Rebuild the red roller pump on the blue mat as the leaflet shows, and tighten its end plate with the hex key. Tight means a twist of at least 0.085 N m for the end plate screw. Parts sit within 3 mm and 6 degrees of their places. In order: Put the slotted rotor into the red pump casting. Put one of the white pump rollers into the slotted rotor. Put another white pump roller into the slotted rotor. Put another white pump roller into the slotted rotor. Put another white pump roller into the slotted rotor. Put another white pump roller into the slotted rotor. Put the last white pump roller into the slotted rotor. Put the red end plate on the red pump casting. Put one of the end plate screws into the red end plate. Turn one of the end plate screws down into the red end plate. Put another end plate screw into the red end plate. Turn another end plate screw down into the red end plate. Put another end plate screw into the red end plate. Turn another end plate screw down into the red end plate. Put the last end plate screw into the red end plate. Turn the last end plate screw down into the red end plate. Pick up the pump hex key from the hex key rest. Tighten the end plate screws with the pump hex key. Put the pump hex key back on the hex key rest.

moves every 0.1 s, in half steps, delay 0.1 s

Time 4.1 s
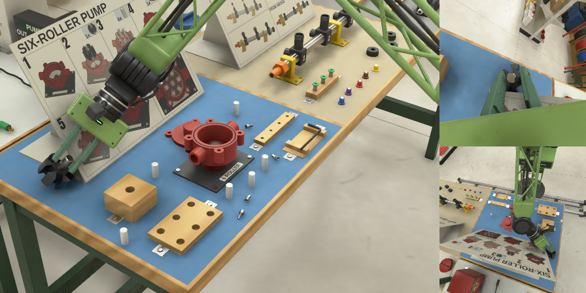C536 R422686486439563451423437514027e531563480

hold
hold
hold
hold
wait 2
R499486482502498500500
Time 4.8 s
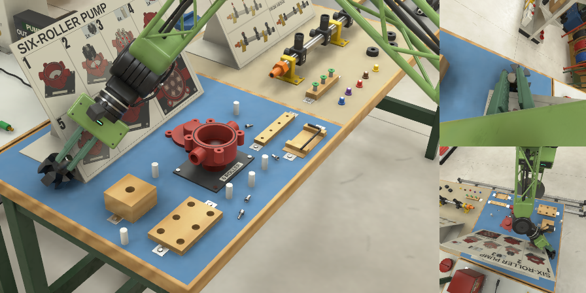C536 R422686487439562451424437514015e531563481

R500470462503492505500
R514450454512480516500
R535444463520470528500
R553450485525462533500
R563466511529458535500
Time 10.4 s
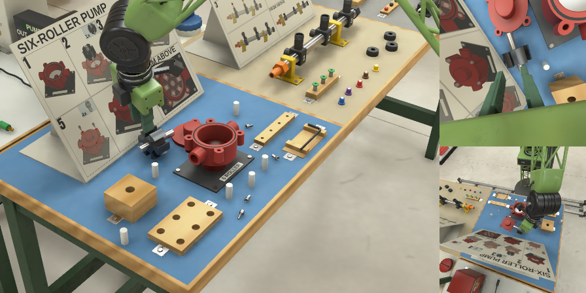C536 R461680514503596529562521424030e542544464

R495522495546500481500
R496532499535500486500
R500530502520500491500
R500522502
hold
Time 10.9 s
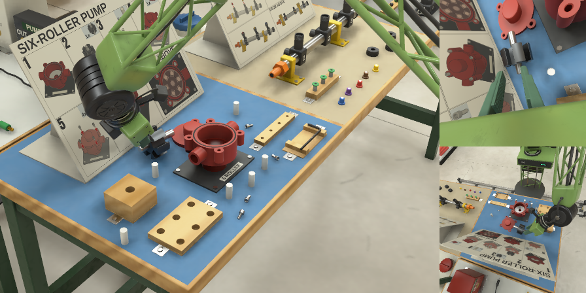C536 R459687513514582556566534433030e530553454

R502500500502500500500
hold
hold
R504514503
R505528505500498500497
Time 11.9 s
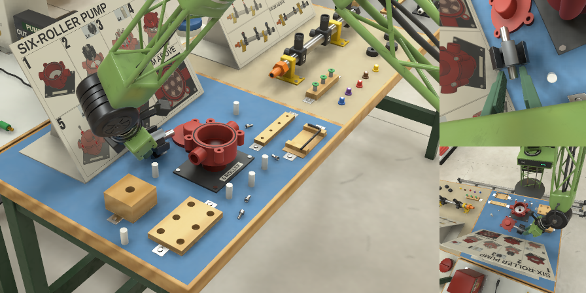C536 R461695514514581557566535434026e526557456

hold
R500502500
R500500500500500500481
hold
hold
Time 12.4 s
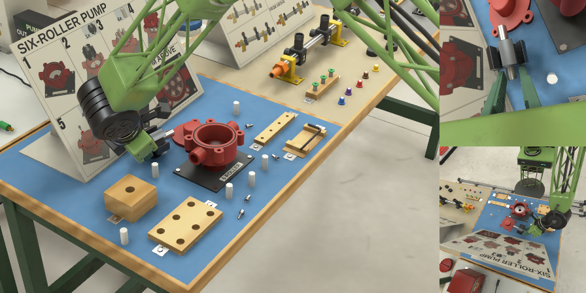C536 R460696514514581557566535434022e525558456

hold
hold
hold
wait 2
R502478498495498503500
R505454497488498510500
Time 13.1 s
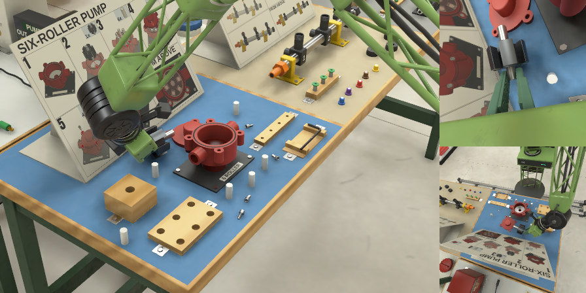C536 R460696514514581557566535434015e525558456

R517436493474498522500
R526432488464496531500
R530436491465496529500
R526446490470496523500
R522456491474496522500
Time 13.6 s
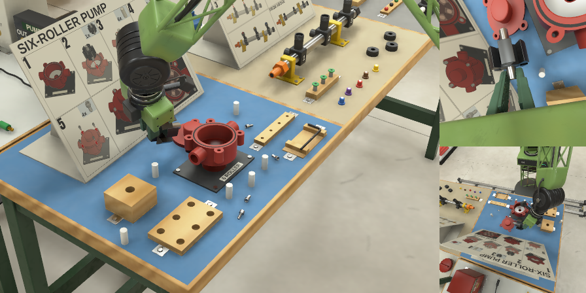C536 R465682512494593535561531427015e544541460

R523456494476498520500
R521460493479498519500
R519464495479498517500
R521462493479498515500
R521464495481496517500
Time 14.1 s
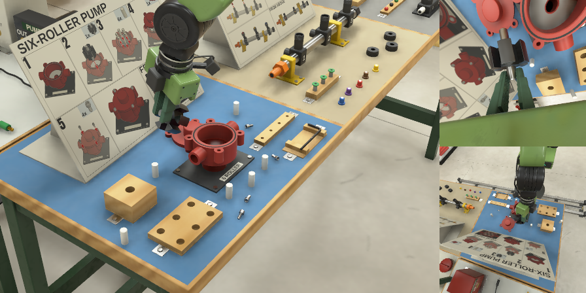C536 R471672510476596513557525422015e560530464

R521466493481496517500
R523464494479498517500
R521464495479498517500
R523464494481498517500
R523464494479498519500
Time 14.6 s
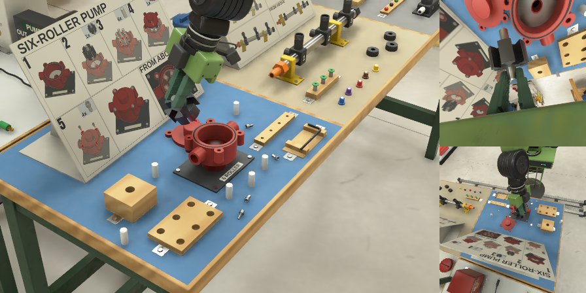C536 R476664508460592494555519419015e571525468

R532458491474496522500
R540452492469496527500
R546452491464496531500
R554470491460494534500
R554492491458494535500
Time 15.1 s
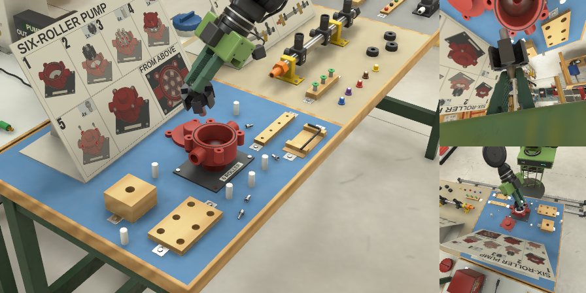C536 R485653506442576471554510417015e583521474

R535516496464496531500
R513532496476498520500
R503522496488498510500
hold
R504496501
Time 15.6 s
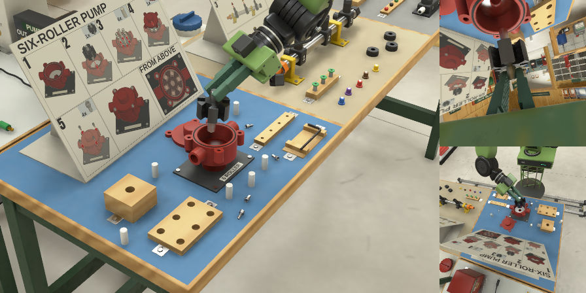C536 R493657504428550452556500417015e582528489

hold
hold
R500500500
R500516500503504496500
R500532502505510493500
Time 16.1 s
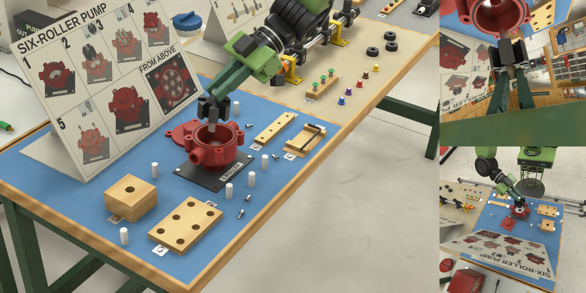C536 R493657504428550452556500417015e582528489

R500536502506510491500
R502536502506510491500
R502530500
R500524498
R500520502
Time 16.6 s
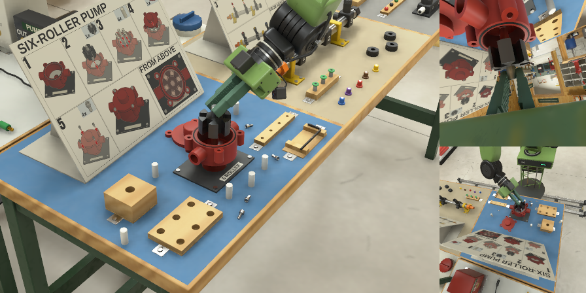C536 R493667504429557460549500413015e579530490

R500520500500500500500
R502522500
R500530500
R500530500
R500528500
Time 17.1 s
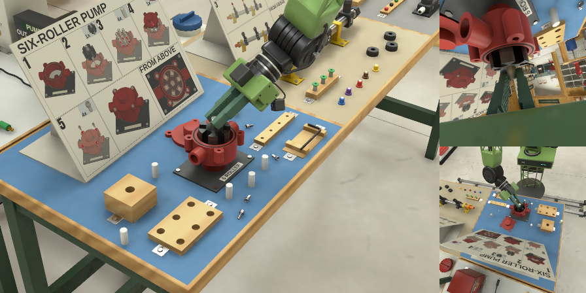C536 R493674505429558460549500413015e575534493

R500518500
hold
hold
R500502498500500498510
R500502498500500498508
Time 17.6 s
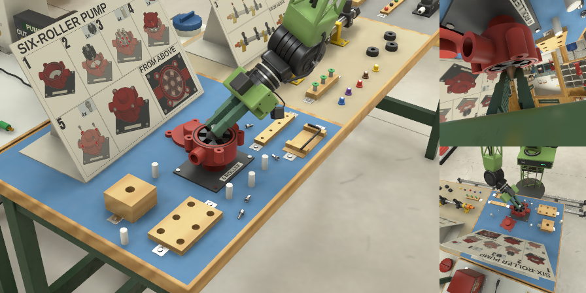C536 R493678505429557460549500413015e573537496

hold
hold
hold
hold
R502478502502500498500
R503462507507498495500
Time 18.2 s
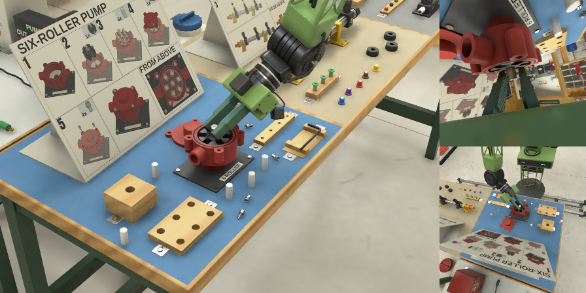C536 R493678504429558460549500413023e573537495

R511470522517494483500
R515494545527490470500
R517506556534488467500
R519510558534488469500
R517514556532488469500
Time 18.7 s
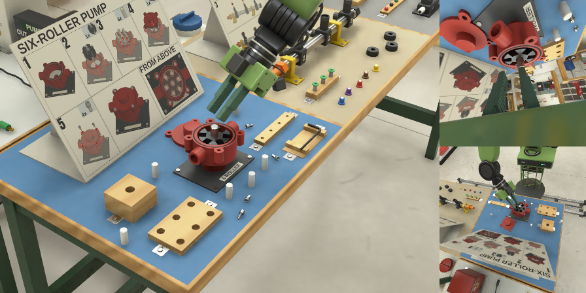C536 R496674512444576468556506417023e578530488

R518514552531490471500
R516514547529490472500
R517512545529490474500
R514512547529492474500
R515514545527492474500
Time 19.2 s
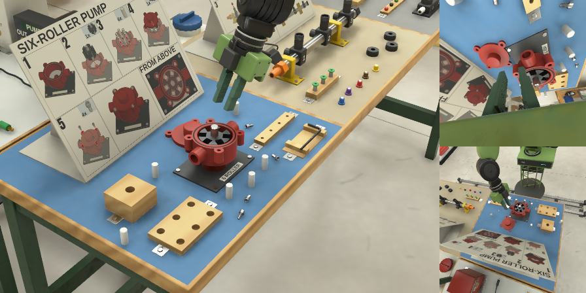C536 R501677526469594487566512426023e576529485

R515514545527490474500
R515512545527490474500
R515510545527492474500
R517512545527492474500
R517514545527490472500
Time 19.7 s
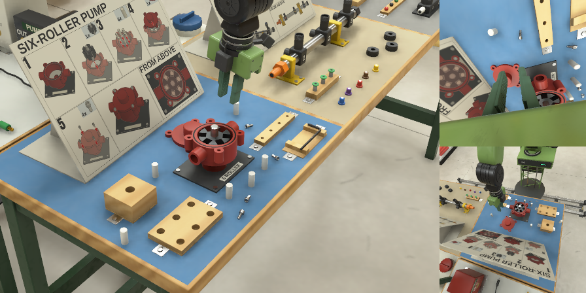C536 R505680539492599509575512435023e571532483

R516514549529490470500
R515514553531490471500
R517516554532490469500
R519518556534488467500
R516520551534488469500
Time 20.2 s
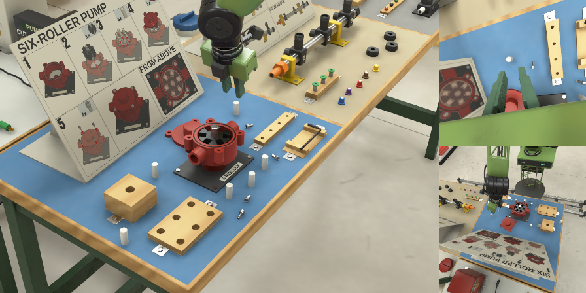C536 R509683552515593534583507445023e561538484

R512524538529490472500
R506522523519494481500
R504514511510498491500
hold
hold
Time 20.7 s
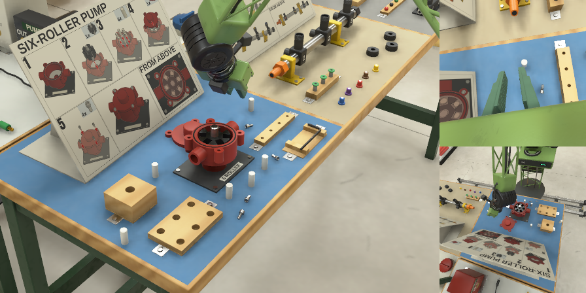C536 R512688561529579553588500452023e552546486

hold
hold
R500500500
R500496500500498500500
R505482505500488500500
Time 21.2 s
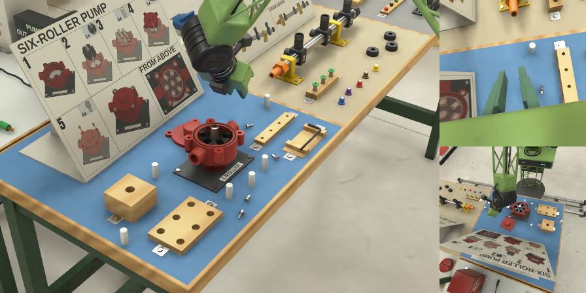C536 R512688561529579554588500452023e552546486

R516470511500476500500
R535470520500462500500
R548482528502452500500
R550496527502454500500
R545506522500458500500
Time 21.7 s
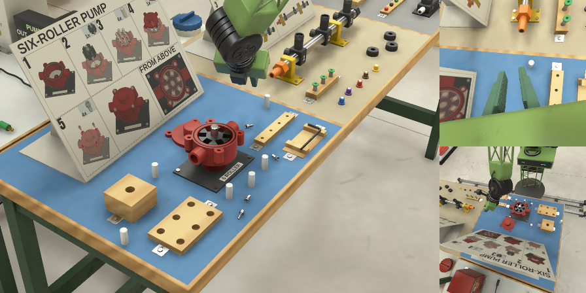C536 R519682565514579560597500477023e563538486

R537516518500462500500
R528526513500468500500
R513532506498478500500
R506518503500490500500
hold
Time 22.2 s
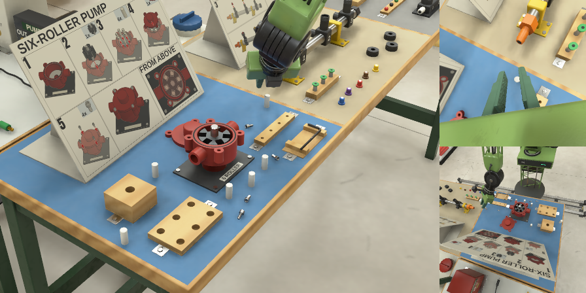C536 R528688569494579561600500509023e571536493

R498498500500500500500
hold
R500500500
R500506500
R502518500
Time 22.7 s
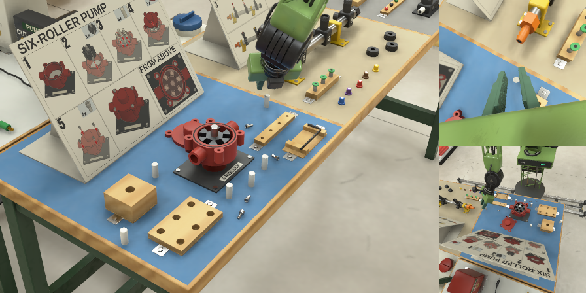C536 R528688569494579561599500510023e571536493

R502528502
R502528502
R500524500
hold
hold
